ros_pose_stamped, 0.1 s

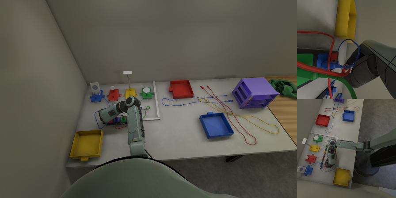R 668 114 55, 67 38 -63, -47 88 3, 3, tips 19 42 148, 22 74 150, 8 54 76, -13 52 68. Base. Head -17 51. Camera 102 -22 848, 60 -18 -78, -29 -96 0
pose: {position: {x: 0.6677, y: 0.1143, z: 0.0552}, orientation: {x: -0.214, y: 0.878, z: 0.118, w: 0.412}}
gripper: {position: 0.0027}
thumb: {thumb_x: 0.0188, thumb_y: 0.0420, thumb_z: 0.1481}
index: {index_x: 0.0218, index_y: 0.0737, index_z: 0.1502}
middle: {middle_x: 0.0077, middle_y: 0.0539, middle_z: 0.0758}
ring: {ring_x: -0.0135, ring_y: 0.0515, ring_z: 0.0684}
base: {forward: 0.0000, left: 0.0000, turn_left: 0.000}
head: {pan: -0.298, tilt: 0.899}

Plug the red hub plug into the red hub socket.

pose: {position: {x: 0.6651, y: 0.1123, z: 0.0435}, orientation: {x: -0.217, y: 0.872, z: 0.123, w: 0.422}}
gripper: {position: 0.0000}
thumb: {thumb_x: 0.0201, thumb_y: 0.0480, thumb_z: 0.1464}
index: {index_x: 0.0225, index_y: 0.0675, index_z: 0.1487}
middle: {middle_x: 0.0076, middle_y: 0.0539, middle_z: 0.0759}
ring: {ring_x: -0.0135, ring_y: 0.0515, ring_z: 0.0685}
base: {forward: -0.0002, left: 0.0000, turn_left: 0.000}
head: {pan: -0.295, tilt: 0.898}
